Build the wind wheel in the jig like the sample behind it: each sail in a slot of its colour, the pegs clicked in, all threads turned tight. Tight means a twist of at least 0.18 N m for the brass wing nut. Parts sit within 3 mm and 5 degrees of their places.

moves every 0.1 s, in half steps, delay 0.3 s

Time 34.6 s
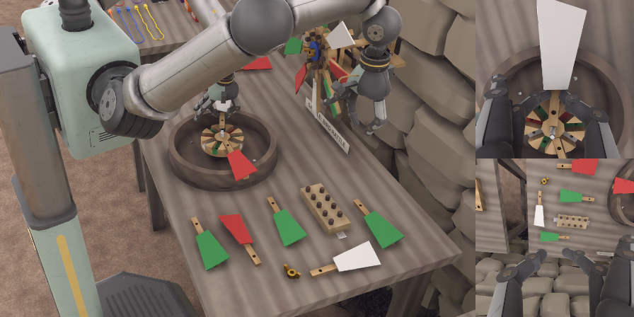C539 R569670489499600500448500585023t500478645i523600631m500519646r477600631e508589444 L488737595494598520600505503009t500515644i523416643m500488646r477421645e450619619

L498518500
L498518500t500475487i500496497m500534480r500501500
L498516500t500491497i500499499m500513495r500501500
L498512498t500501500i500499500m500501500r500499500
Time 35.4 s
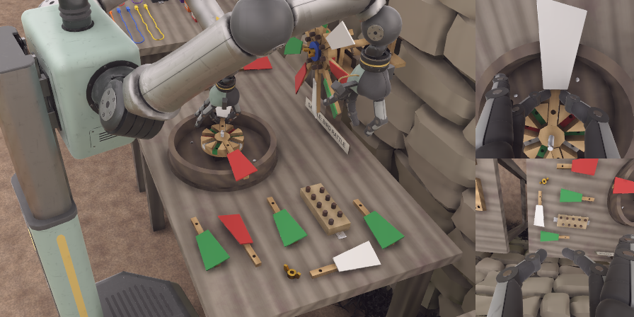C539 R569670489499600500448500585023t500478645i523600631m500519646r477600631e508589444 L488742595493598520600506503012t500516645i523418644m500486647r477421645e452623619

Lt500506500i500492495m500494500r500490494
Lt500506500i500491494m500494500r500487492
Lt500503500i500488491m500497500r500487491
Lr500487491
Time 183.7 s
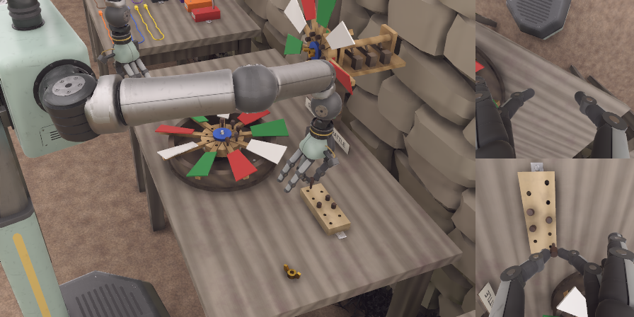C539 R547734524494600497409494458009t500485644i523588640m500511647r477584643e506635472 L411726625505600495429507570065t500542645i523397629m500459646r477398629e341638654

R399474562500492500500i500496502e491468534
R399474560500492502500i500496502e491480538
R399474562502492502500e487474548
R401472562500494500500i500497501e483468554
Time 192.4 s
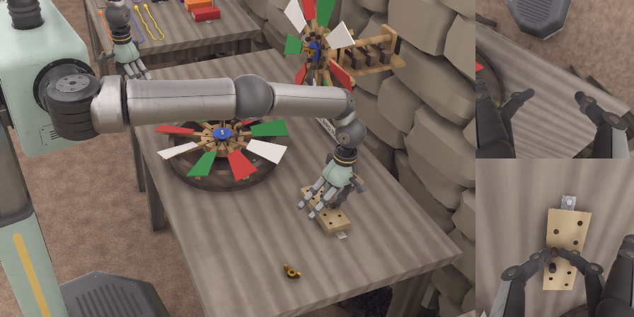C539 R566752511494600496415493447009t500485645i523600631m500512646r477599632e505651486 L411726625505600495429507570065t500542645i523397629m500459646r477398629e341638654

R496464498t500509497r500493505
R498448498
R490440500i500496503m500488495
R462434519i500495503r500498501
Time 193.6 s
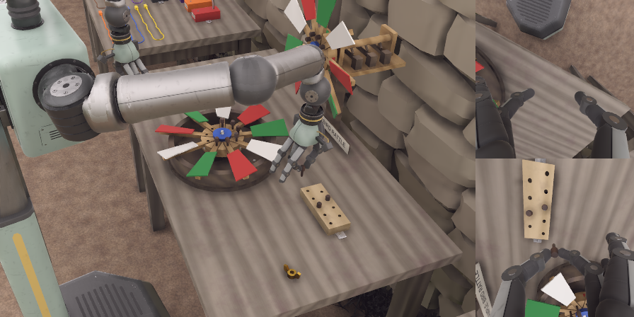C539 R541729527495600496416494447009t500486645i523586642m500512646r477584642e506632472 L411726625505600495429507570065t500542645i523397629m500459646r477398629e341638654

R389478570i500498501r500498501e487472550
R391478568e485478558
R391478568i500496502e483484564
R391478570500498500500e472474575
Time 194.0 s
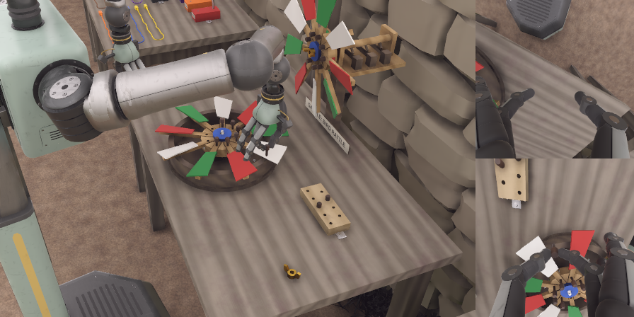C539 R514723545495600496416494447009t500486645i523582643m500512646r477579645e503624481 L411726625505600495429507570065t500542645i523397629m500459646r477398629e341638654

R395488566e470480575
R405520558e477510574
R423552546
R455562527
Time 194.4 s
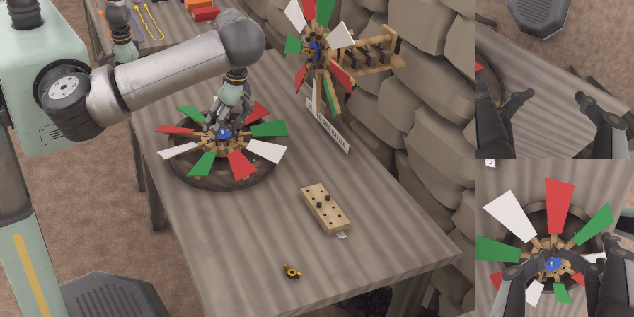C539 R491719560495600496416494446009t500486645i523579645m500512646r477578645e498619496 L411726625505600495429507570065t500542645i523397629m500459646r477398629e341638654

R484552508
R498528498
hold
hold
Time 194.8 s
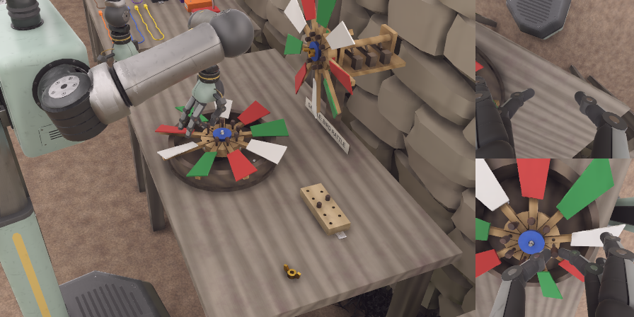C539 R477729569495600496416494446009t500486645i523578645m500512646r477578645e496627506 L411726625505600495429507570065t500542645i523397629m500459646r477398629e341638654

hold
hold
hold
R502500496
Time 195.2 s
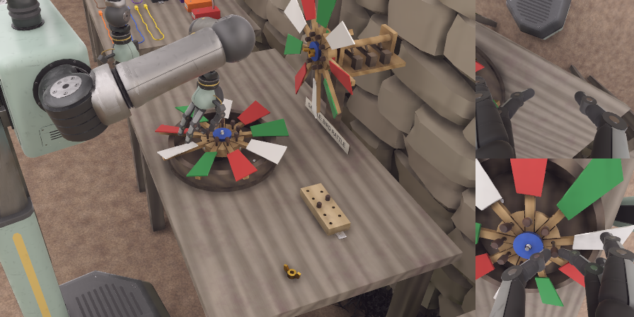C539 R477732569495600496416494446009t500486645i523578645m500512646r477578645e496628507 L411726625505600495429507570065t500542645i523397629m500459646r477398629e341638654

R502498496
R502498496
hold
hold
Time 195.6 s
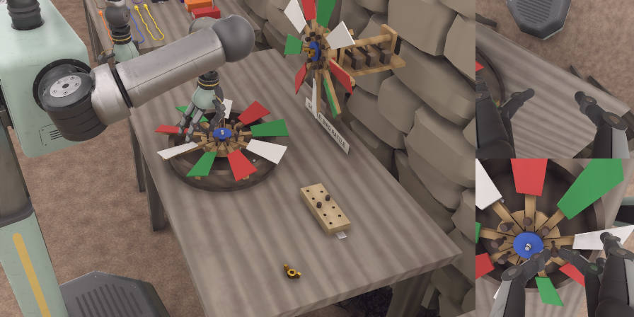C539 R477732569495600496416494446009t500486645i523578645m500512646r477578645e496628506 L411726625505600495429507570065t500542645i523397629m500459646r477398629e341638654

hold
R498500498
R498502498
R498506498
R500508498498500500500
R500506496
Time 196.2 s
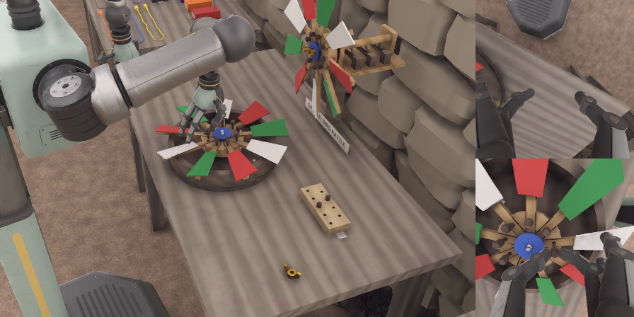C539 R477732569495600496416494446009t500486645i523578645m500512646r477578645e496628506 L411726625505600495429507570065t500542645i523397629m500459646r477398629e341638654

R498504496
hold
hold
hold
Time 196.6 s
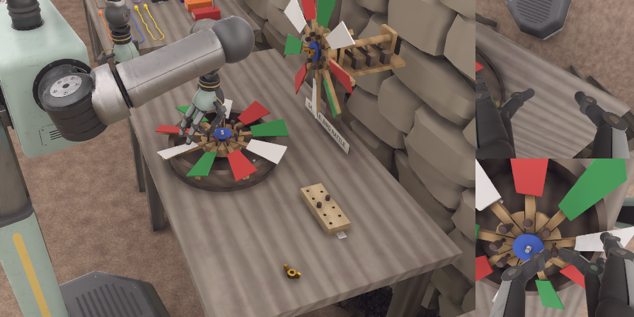C539 R477734569495600495416493446009t500486645i523578645m500512646r477578645e496629507 L411726625505600495429507570065t500542645i523397629m500459646r477398629e341638654

R500504498502500500500
R500508498504500502500
R500508496
R500504496
R498502496
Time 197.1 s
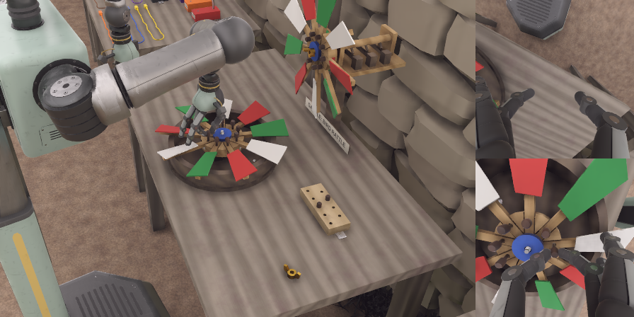C539 R477734569495600496416493446009t500486645i523578645m500512646r477578645e496629507 L411726625505600495429507570065t500542645i523397629m500459646r477398629e341638654

Rt500506498m500491497
R500500498t500502499m500497499
R500498498t500499500m500501500
hold
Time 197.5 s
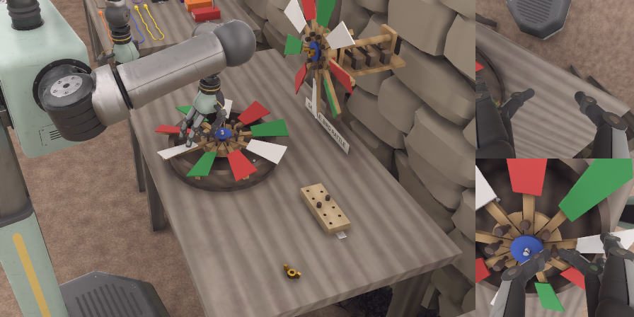C539 R477736569494600497416493446009t500486645i523578645m500512646r477578645e497630506 L411726625505600495429507570065t500542645i523397629m500459646r477398629e341638654

Rt500499500
Rt500499500m500501500
Rt500497500m500502500
Rt500497500m500502500
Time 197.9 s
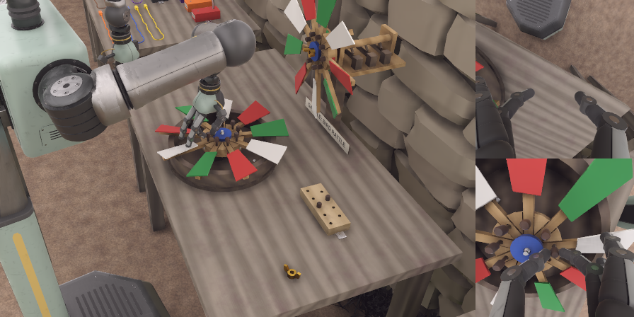C539 R477736569494600497416493446012t500484645i523578645m500514646r477578645e497630506 L411726625505600495429507570065t500542645i523397629m500459646r477398629e341638654

Ri500504498r500505498
R500496498i500514492m500501500r500514492
R498478498i500517490m500501500r500517490
R504456494i500513491m500501500r500516489
R535448475500502500500i500511492r500512491
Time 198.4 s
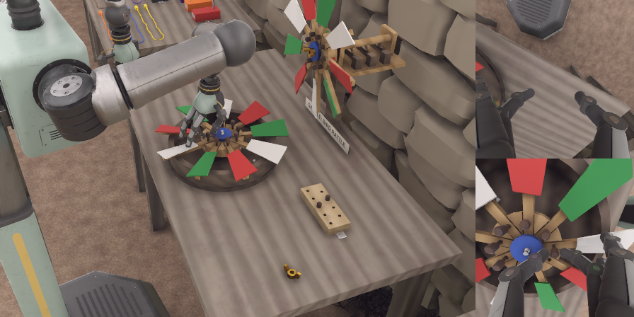C539 R477736569494600497416493446016t500482645i523579645m500516646r477579645e497630506 L411726625505600495429507570065t500542645i523397629m500459646r477398629e341638654

R569454455t500498500i500508494m500502500r500508494
R595480442500504500500i500506495m500503500e519480436
R609506434500506500500m500502500r500502498e519496440
R613520432e519512446
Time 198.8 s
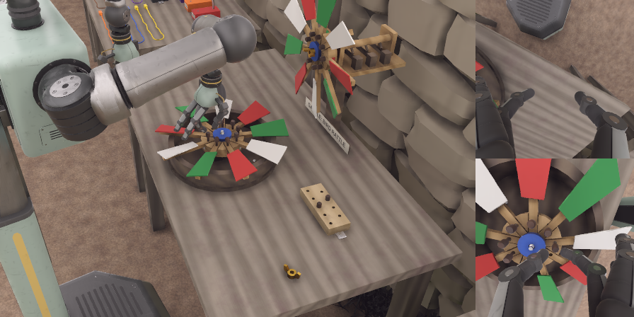C539 R480728567494600497416493446018t500481645i523596634m500517646r477598633e497626503 L410726625505600495429507570065t500542645i523397629m500459646r477398629e341638654

R611524432500504500500i500503497e515512452
R611526430500506498500
R611524432500506498500
R613524430e513534474
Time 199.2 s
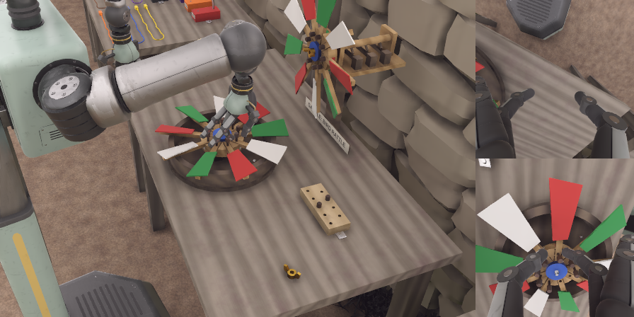C539 R503728554493600497414493449022t500479645i523600631m500519646r477602630e502624489 L411726625505600495429507570065t500542645i523397629m500459646r477398629e341638654

R613524430500504500500e510538484
R611524430500506498500e508538496
R611524432498506498500e506542506
R607524434e503550526
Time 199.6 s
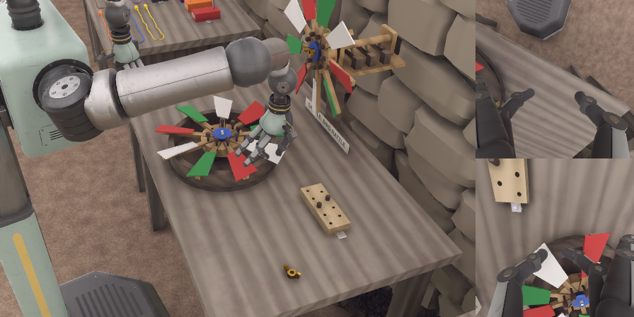C539 R531734538493600497413493452022t500479645i523601631m500519646r477602629e505631479 L411726625505600495429507570065t500542645i523397629m500459646r477398629e341638654

R597524440500504498500
R571522457
R543522473500502498500e495550540
R516514488
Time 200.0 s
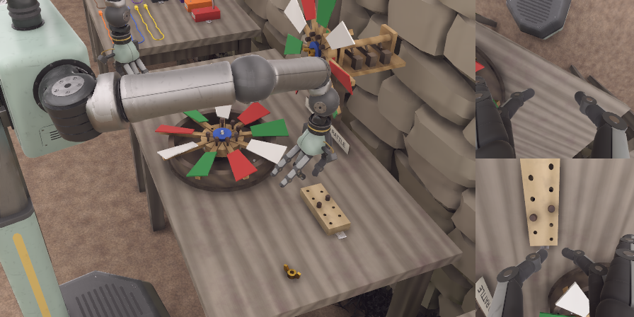C539 R555740524493600497411492455022t500479645i523601631m500519646r477602629e506640483 L411726625505600495429507570065t500542645i523397629m500459646r477398629e341638654

hold
hold
hold
hold
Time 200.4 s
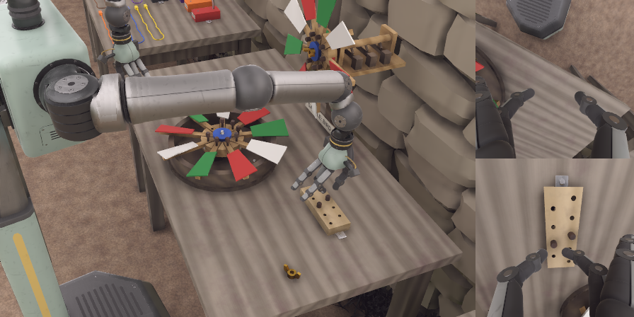C539 R564744519493600497410493457022t500479645i523601631m500519646r477602629e505646487 L411726625505600495429507570065t500542645i523397629m500459646r477398629e341638654

hold
R496500498
R494500498
R494498498
hold
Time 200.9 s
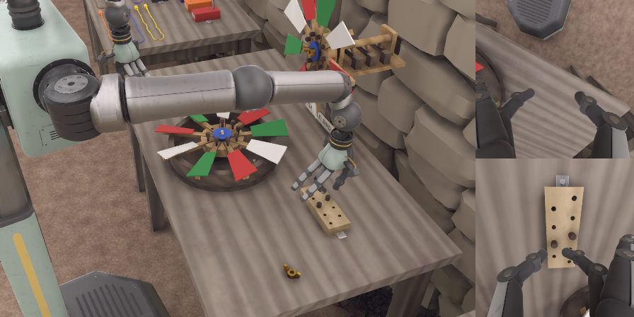C539 R564744519494600497410493457022t500479645i523601631m500519646r477602629e505646487 L411726625505600495429507570065t500542645i523397629m500459646r477398629e341638654

R496498498
hold
R496508498
R496526498
R496536496t500504500i500502498m500497500
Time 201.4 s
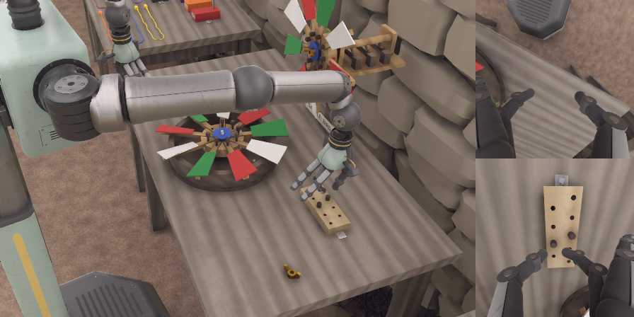C539 R563744519494600497410493457022t500479645i523601631m500519646r477602629e505646487 L411726625505600495429507570065t500542645i523397629m500459646r477398629e341638654

R498532496t500505500m500495500
R498518498t500505500
R496506498t500505500m500495500
Rt500505500m500495500
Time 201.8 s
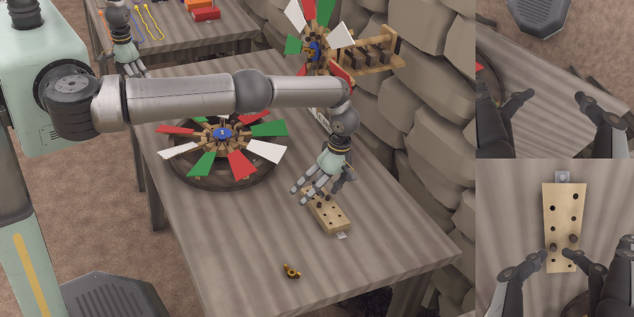C539 R563750519493600497410493457019t500481645i523600631m500518646r477602629e505651488 L411726625505600495429507570065t500542645i523397629m500459646r477398629e341638654

Rt500503500m500498500
Rt500503499i500502498m500495498r500499501
Rt500506497i500499500m500491496r500496504
Rt500509496i500496503m500487494r500494505
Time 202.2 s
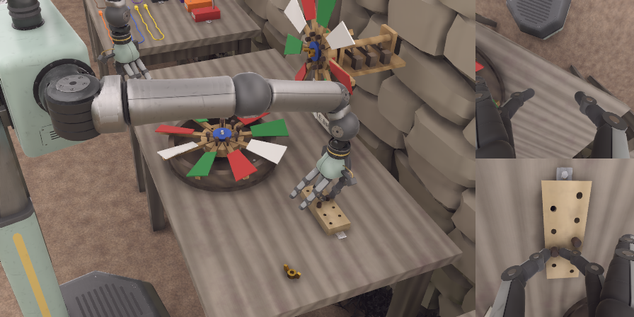C539 R563751519494600497410493457011t500485645i523600632m500514647r477602629e505651488 L411726625505600495429507570065t500542645i523397629m500459646r477398629e341638654

Ri500495504m500488495r500494505
Rt500509496i500496503m500488495r500494505
R496488498i500497502r500494505
R496472498r500493505
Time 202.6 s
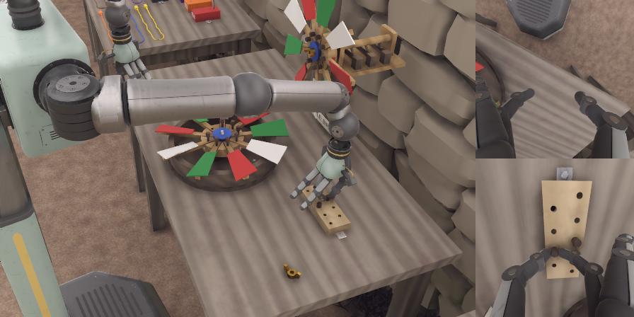C539 R563752519494600497410493457009t500485645i523594636m500512646r477598633e505651488 L411726625505600495429507570065t500542645i523397629m500459646r477398629e341638654

R496454498i500499500
R498444496
R474446511r500497502
R433454539r500496502
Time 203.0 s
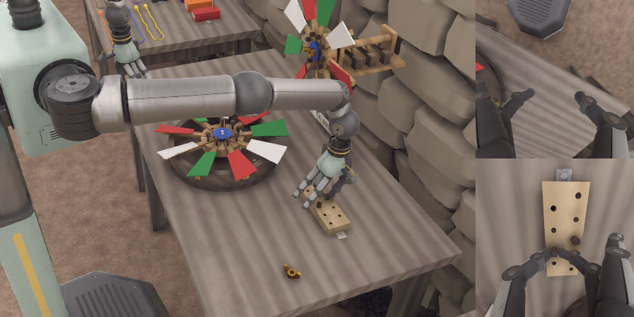C539 R563748519494600497410493457009t500486645i523587641m500512646r477590639e505647487 L411726625505600495429507570065t500542645i523397629m500459646r477398629e341638654

R405462558
R395466568
R393468570500498500500r500496502
R395472568e494472516
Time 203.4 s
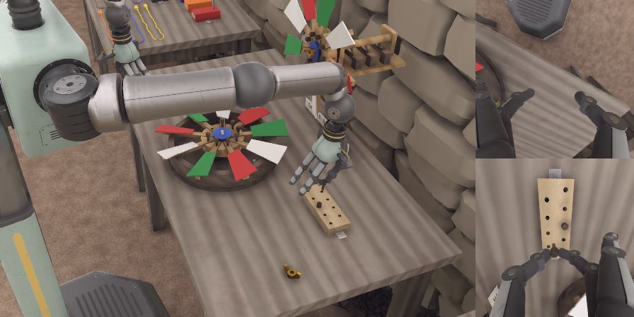C539 R557738523494600497410493457009t500486645i523584643m500512646r477587641e506640481 L411726625505600495429507570065t500542645i523397629m500459646r477398629e341638654

R395472570e489462532
R393472568r500497501
R395470568e487472544
R393472568502498500500r500497501e483468552
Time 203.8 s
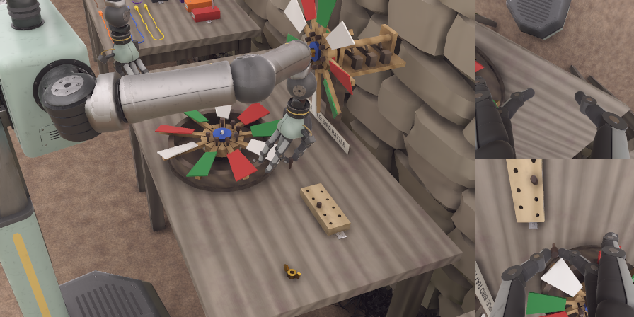C539 R531731540495600497410494456009t500486645i523584643m500512646r477582643e505631481 L411726625505600495429507570065t500542645i523397629m500459646r477398629e341638654

R393472568
R393472568500498502500
R395472568500498502500e469472569
R395476568e463468571
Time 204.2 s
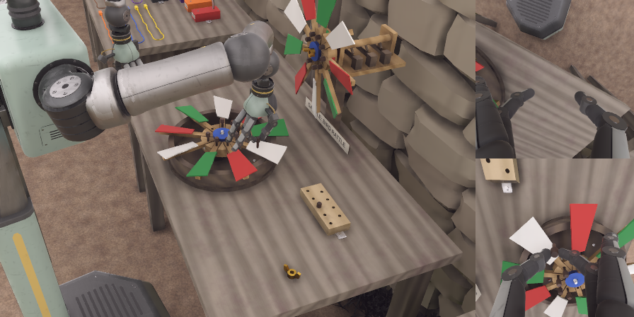C539 R508725555495600497411495455008t500486645i523584643m500512646r477579645e502625490 L411726625505600495429507570065t500542645i523397629m500459646r477398629e341638654

R401496562
R417534552
R445556535
R474556513
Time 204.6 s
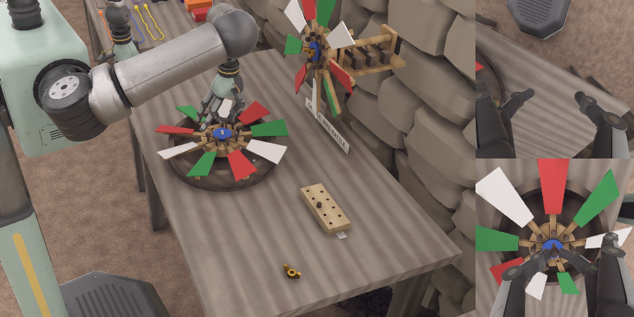C539 R485720571495600497411494454008t500486645i523584643m500512646r477578645e495621506 L411726625505600495429507570065t500542645i523397629m500459646r477398629e341638654

R494540502502498500500
R498518496
hold
hold
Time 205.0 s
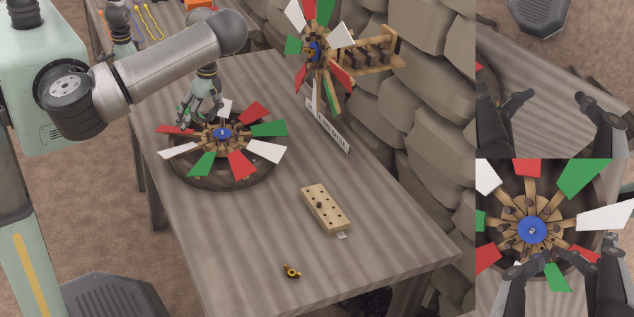C539 R475730578495600497411494454008t500486645i523584643m500512646r477578645e492628513 L411726625505600495429507570065t500542645i523397629m500459646r477398629e341638654

hold
hold
hold
R502498496
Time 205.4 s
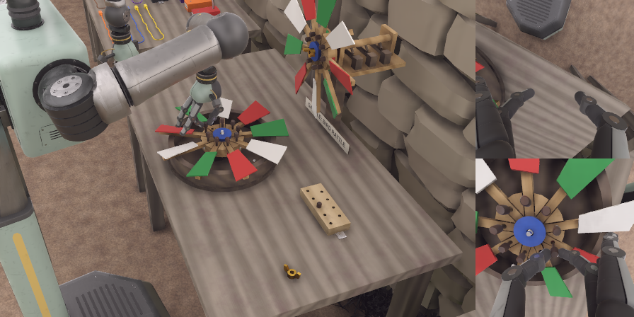C539 R475732577495600497412494454008t500486645i523584643m500512646r477578645e493629513 L411726625505600495429507570065t500542645i523397629m500459646r477398629e341638654

R502498496
hold
R500498498
hold
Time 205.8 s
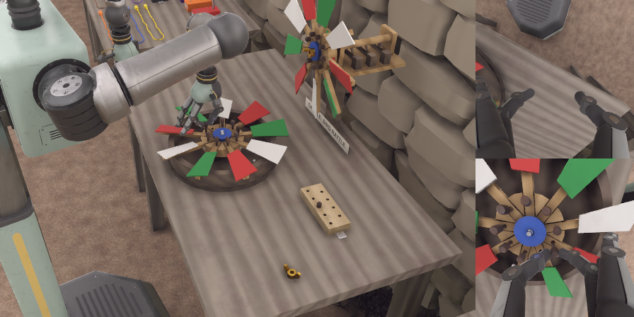C539 R475732577495600497412494454008t500486645i523584643m500512646r477578645e493629513 L411726625505600495429507570065t500542645i523397629m500459646r477398629e341638654

hold
R500500496
R500502496498500500500
R500506496
R500508498
R500506498
